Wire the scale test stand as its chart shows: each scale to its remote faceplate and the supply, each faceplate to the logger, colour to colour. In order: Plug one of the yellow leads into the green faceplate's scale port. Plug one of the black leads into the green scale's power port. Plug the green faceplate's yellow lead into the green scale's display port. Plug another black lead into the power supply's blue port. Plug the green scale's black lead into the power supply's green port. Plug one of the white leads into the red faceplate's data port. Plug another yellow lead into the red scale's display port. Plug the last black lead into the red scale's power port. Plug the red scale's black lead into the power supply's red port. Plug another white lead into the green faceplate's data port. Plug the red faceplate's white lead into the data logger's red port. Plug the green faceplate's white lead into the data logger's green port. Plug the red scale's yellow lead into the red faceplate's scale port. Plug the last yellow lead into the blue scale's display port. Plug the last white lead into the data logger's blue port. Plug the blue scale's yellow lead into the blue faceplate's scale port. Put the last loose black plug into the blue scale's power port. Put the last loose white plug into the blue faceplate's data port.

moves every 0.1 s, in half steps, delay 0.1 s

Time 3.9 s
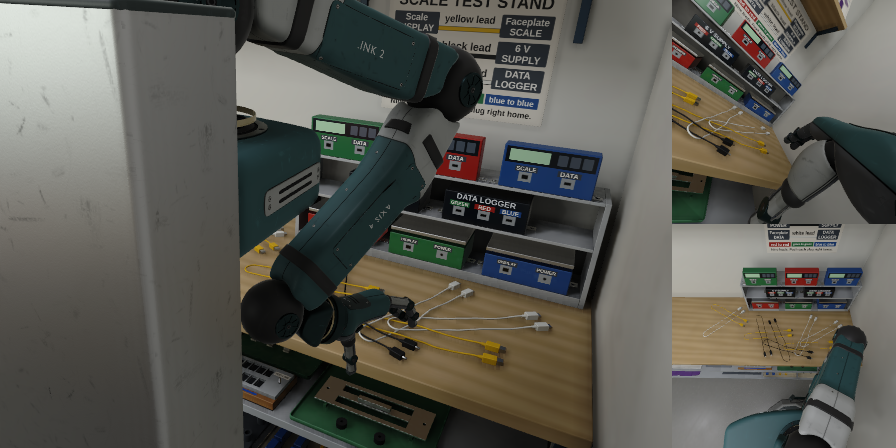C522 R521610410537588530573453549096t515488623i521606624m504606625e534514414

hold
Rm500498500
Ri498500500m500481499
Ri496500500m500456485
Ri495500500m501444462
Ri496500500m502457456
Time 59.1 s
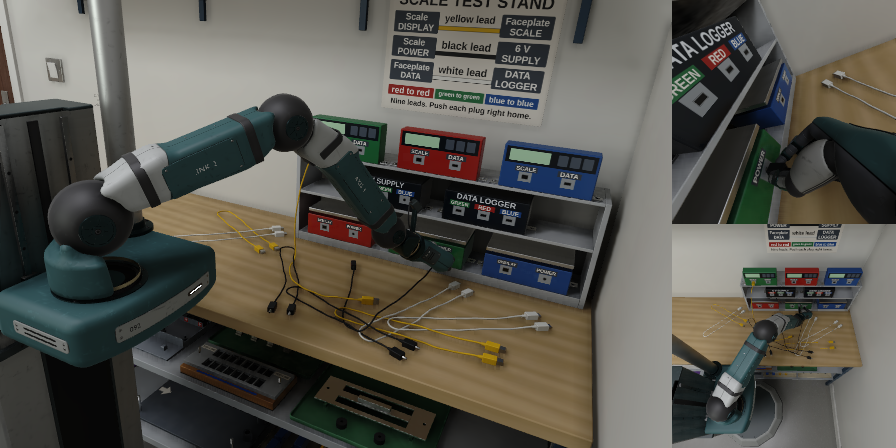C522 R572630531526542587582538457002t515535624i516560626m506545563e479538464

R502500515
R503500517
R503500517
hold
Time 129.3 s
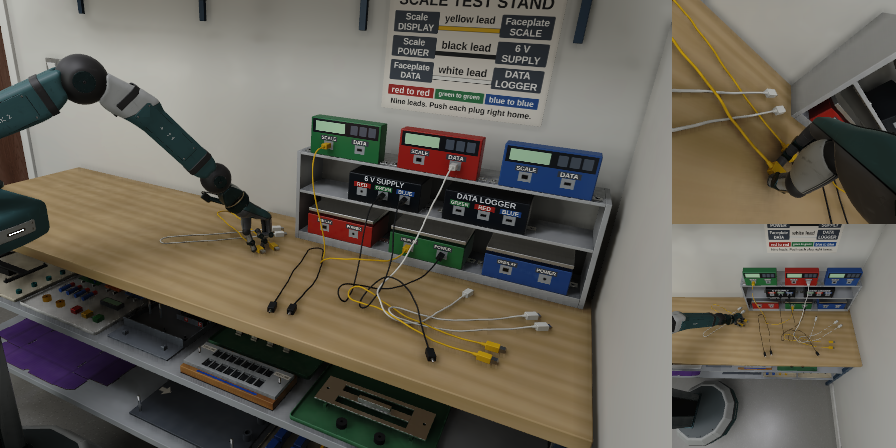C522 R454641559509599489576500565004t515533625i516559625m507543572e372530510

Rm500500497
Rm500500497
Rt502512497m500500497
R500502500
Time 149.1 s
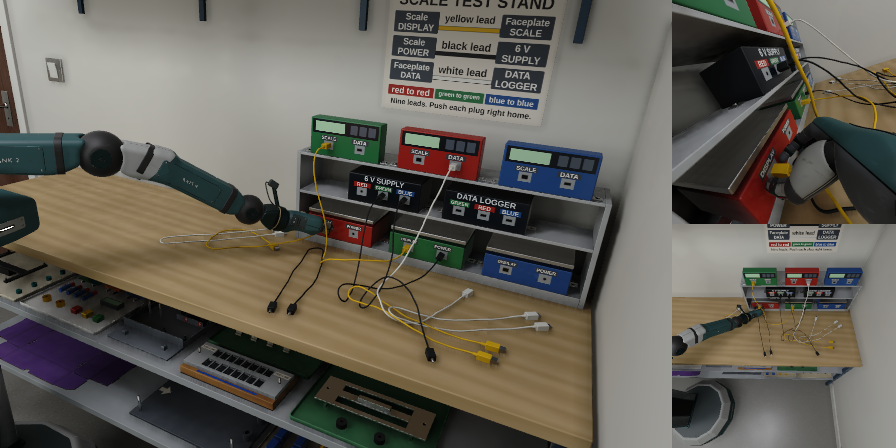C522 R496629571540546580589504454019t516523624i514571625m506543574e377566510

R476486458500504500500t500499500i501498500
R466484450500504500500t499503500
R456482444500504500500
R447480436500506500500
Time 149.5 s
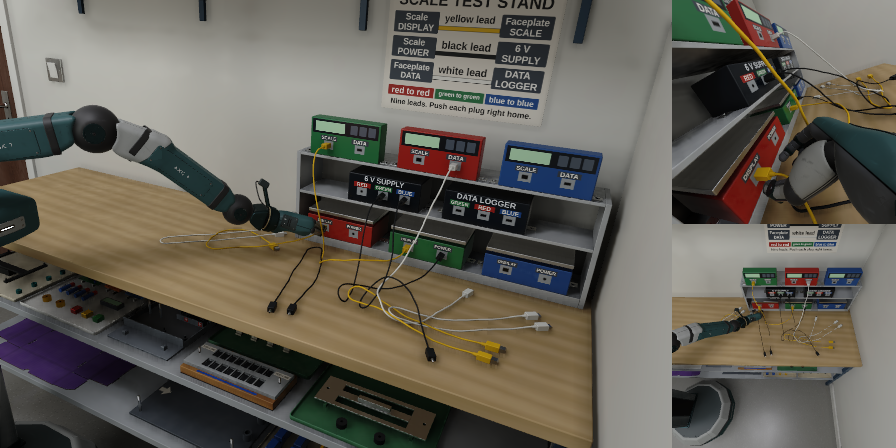C522 R489626560543545578587503451019t516523625i515570625m506543574e376550507

R444478431498506501500
R444482435489502504500
R444486443476496507500
R435492448458486511500
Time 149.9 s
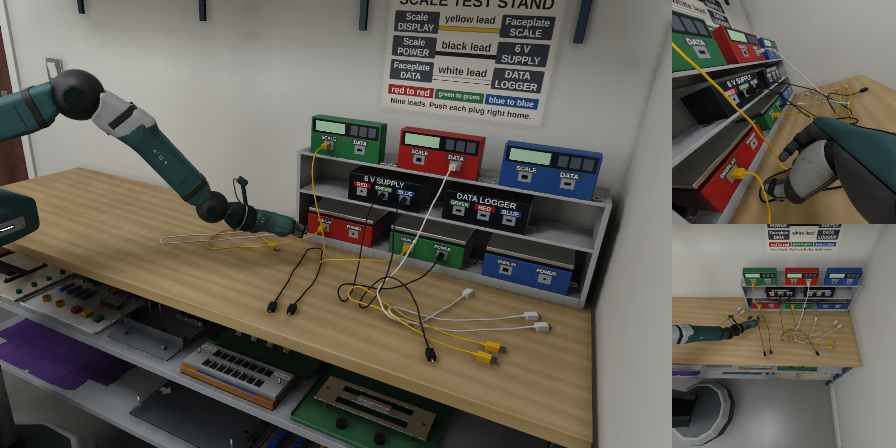C522 R477622545543552574586501449017t515524625i516570625m506543574e372533501

R426498453444476514500
R417508465436466517500
R414516478435458519500
R415520485438454520500
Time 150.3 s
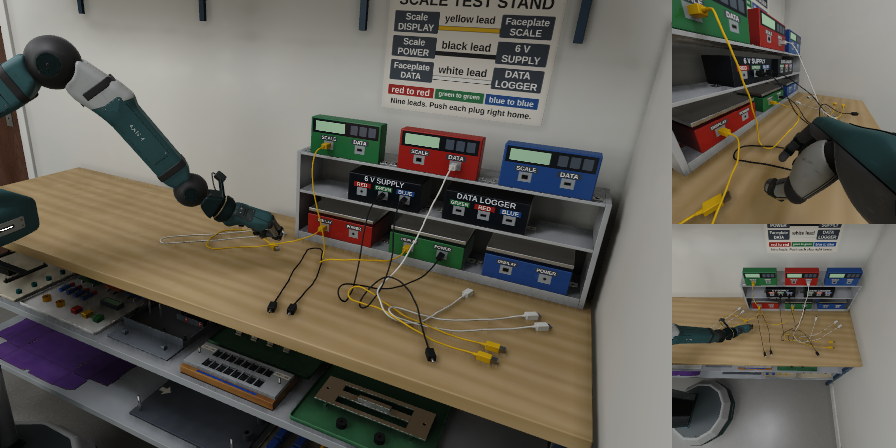C522 R459625536521584550596493472017t515524625i516570625m506543574e364519497

R420520486447454519500
R439514487461464516500
R459508489477476511500
R479504496488488507500
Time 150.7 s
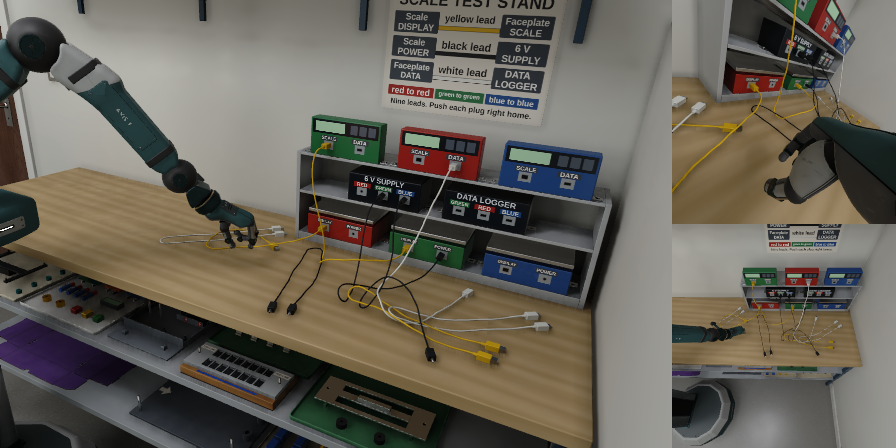C522 R445628532501597526600499499017t515524625i516570625m506543574e359513497

hold
hold
R500500500
hold
B506500500
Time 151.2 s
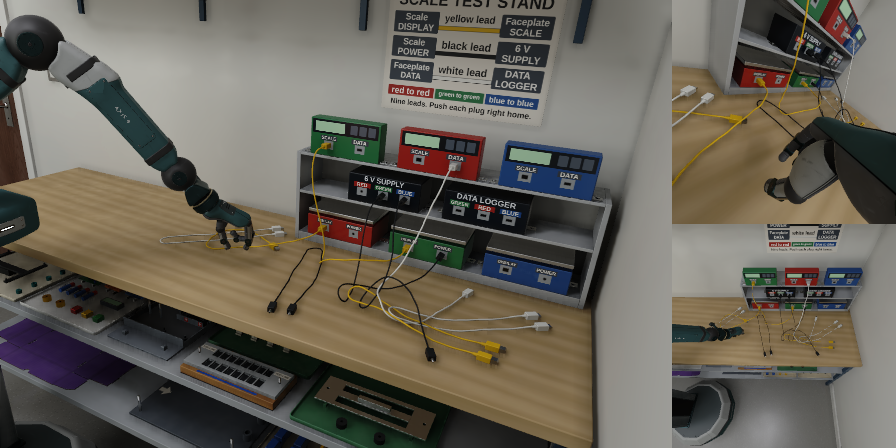C522 R444628532499597524600500501017t515524625i516570625m506543574e359513497

B518500500
B530500499
B541500498
B550500498
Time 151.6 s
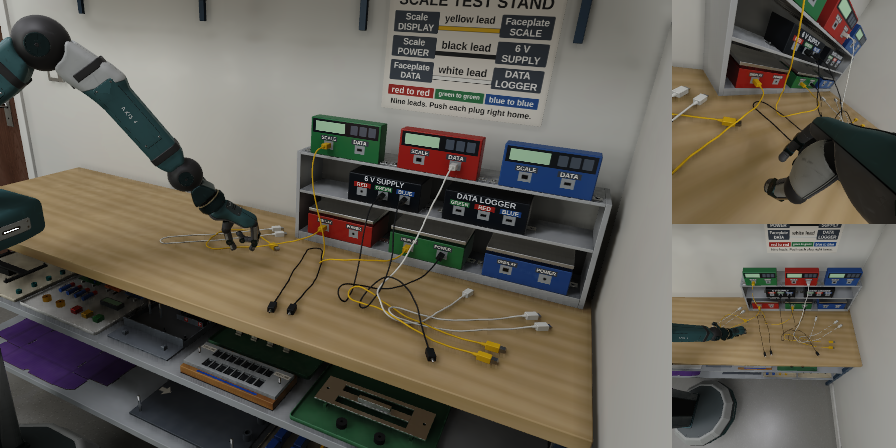C522 R452628528499597524600500501017t515524625i516570625m506543574e370513492

B557500498
B562500498
B564499499
B563499499
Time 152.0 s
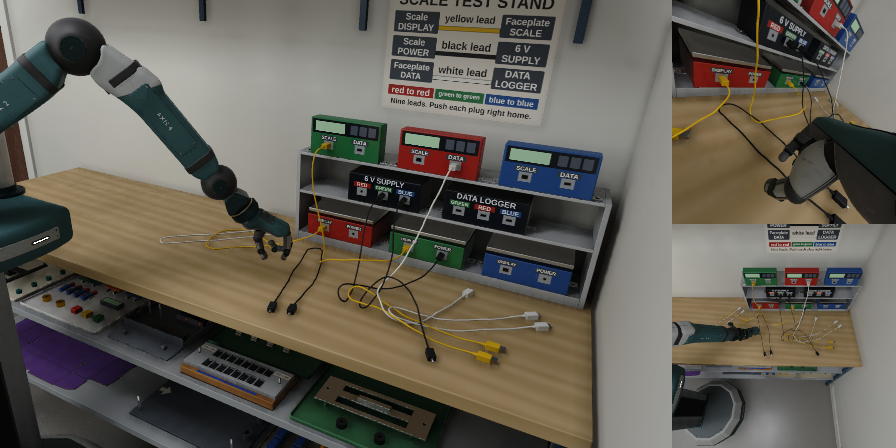C522 R475628517499597524600500501017t515524625i516570625m506543574e393513480

B560500501
B554500502
B546500501
B537500500
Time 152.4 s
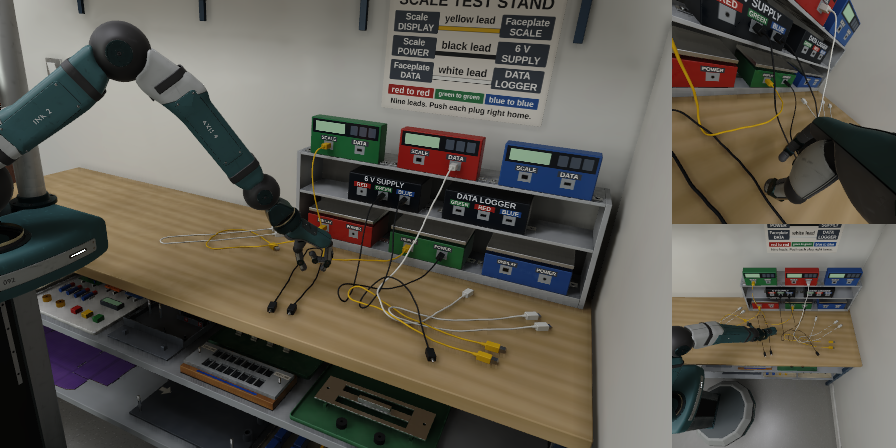C522 R498629505499597524600501501017t515524625i516570625m506543574e415513470

B526500500
B513500500
hold
hold
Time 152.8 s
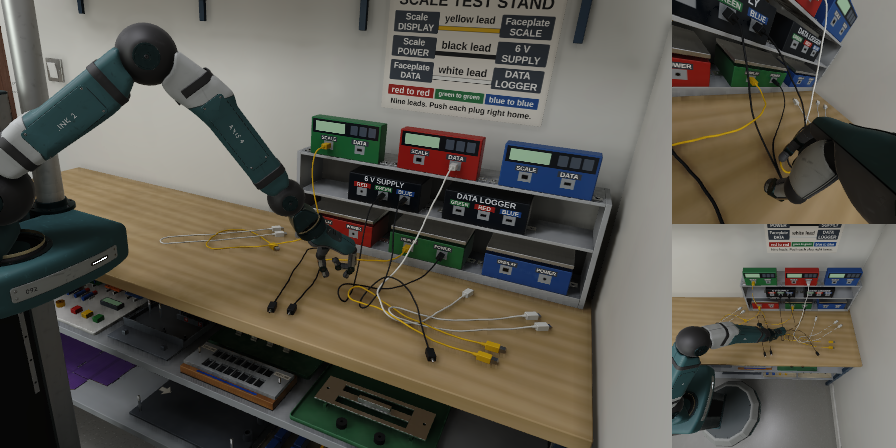C522 R507629501499597524600501501017t515524625i516570625m506543574e421513466

hold
hold
R497500499492492502500 B500500500
R494498501482480506500
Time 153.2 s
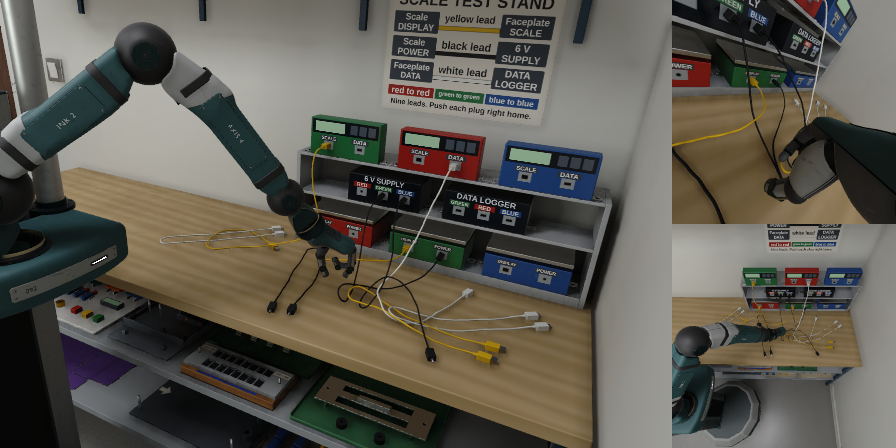C522 R506629501499597523600501502017t515524625i516570625m506543574e421513466

R489498502471464510500
R486500499460448514500
R481500499454434517500
R479502500456428521500
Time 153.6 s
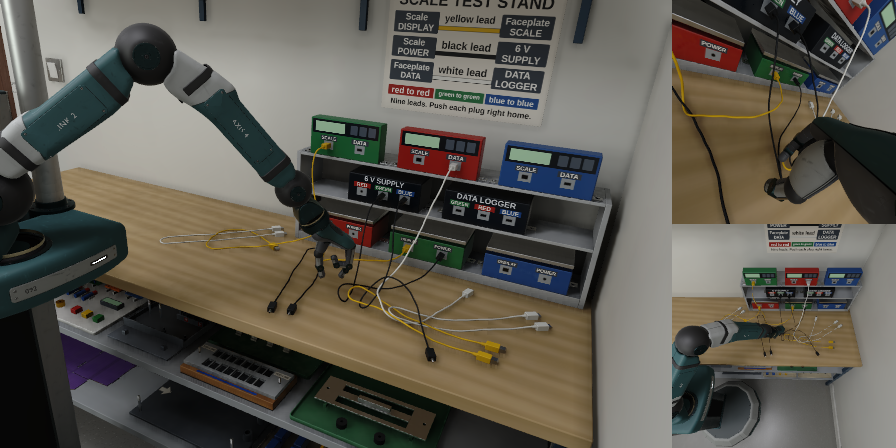C522 R503629500487599496594513532017t515524625i516570625m506543574e422514468

R481502499459424521500
R481504499463422524500
R479506500467420524500
R478508499473420525500
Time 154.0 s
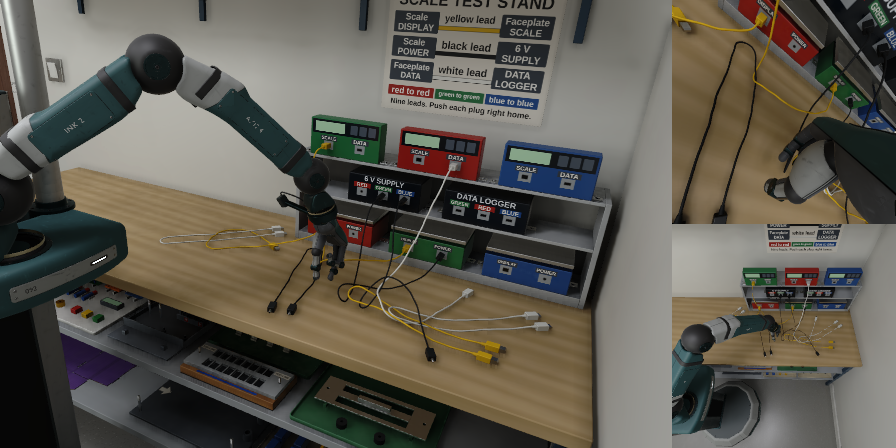C522 R499629498485590459559541570017t515524625i516570625m506543574e425520472

R479508496477418527500
R478506494480418530500
R478506494486418531500
R477506492490420534500
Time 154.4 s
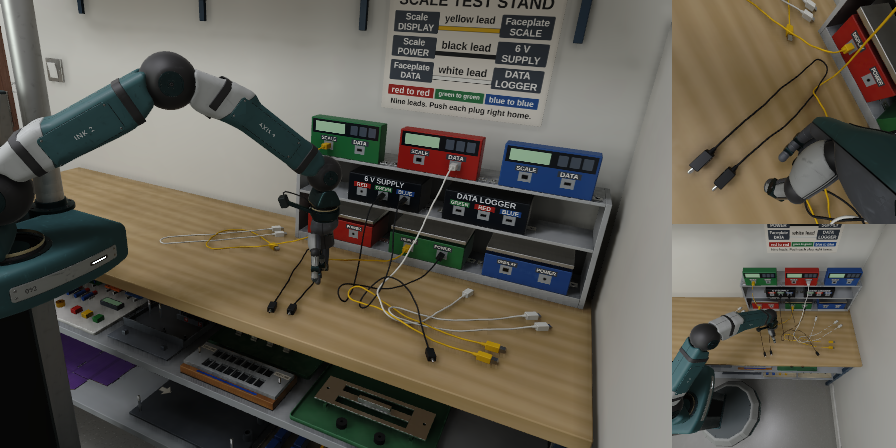C522 R494630497500580440499560580017t515524625i516570625m506543574e428527476

R479506491493420536500
R479504491499422538500
R478504490504424539500
R480506489508424542500
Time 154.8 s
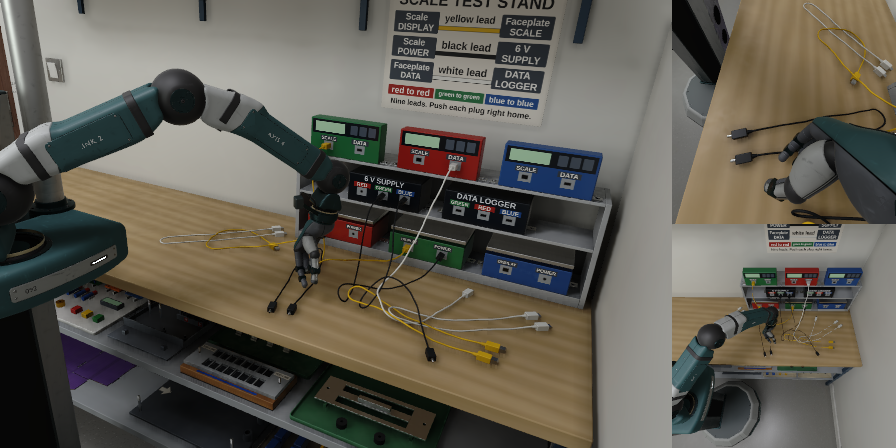C522 R490631495515580442440554559017t515524625i516570625m506543574e431534478

R481510488512426544500
R481512488515430547500
R482510489520434546500
R485510490522442543500
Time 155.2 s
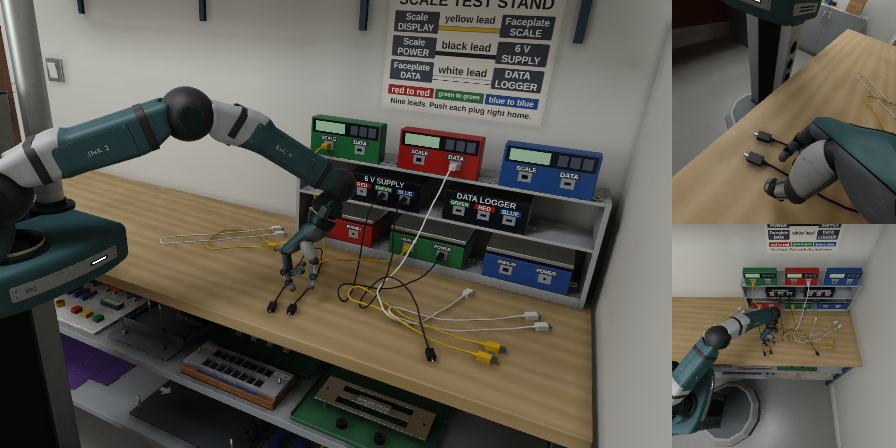C522 R486633493514591460404523518017t515524625i516570625m506543574e434543479

R489508493516460532500
R492506498510478522500
R496502500506488510500
R498500501502496503500
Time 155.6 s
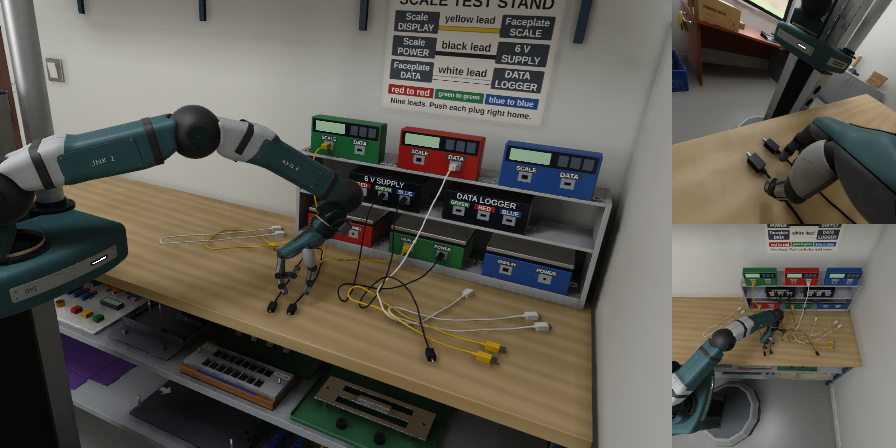C522 R484635492502596474400500493017t515524625i516570625m506543574e436548479

hold
R500502500500500500500
hold
R499500498
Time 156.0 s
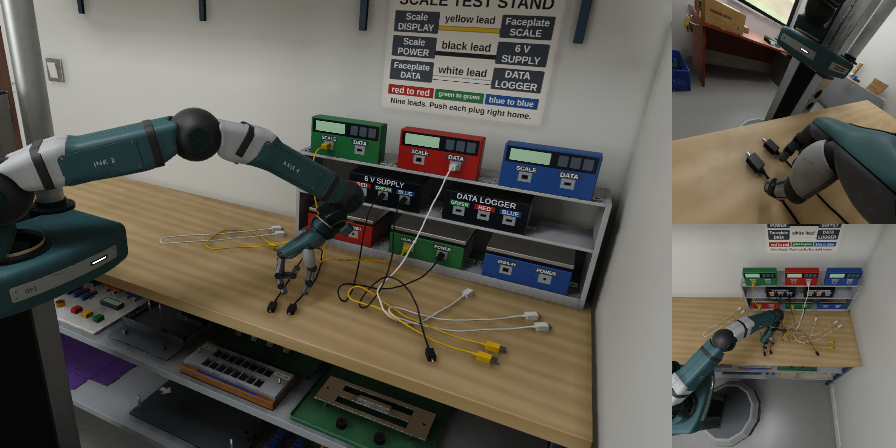C522 R483635492502597474400500492017t515524625i516570625m506543574e436548479

hold
hold
R501500497494506501500t500501500
R500504493487514501500t500505499i500496499m500500499
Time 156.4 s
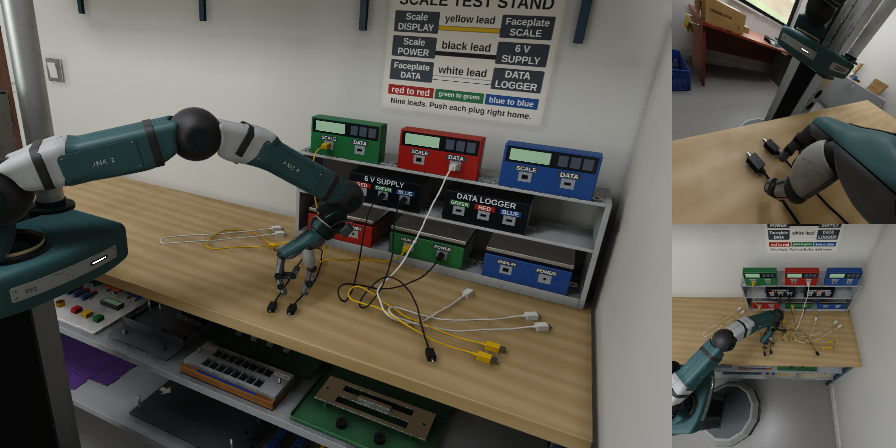C522 R483635492502596474400500493017t515524625i516570625m506543574e437549479

R500508488478524501500t500502500i500497500m500501500
R501510486470532501500t500504499i500497499m500500499
R502514483469532502500t500499500i499500500m500500501
R502518483474526503500
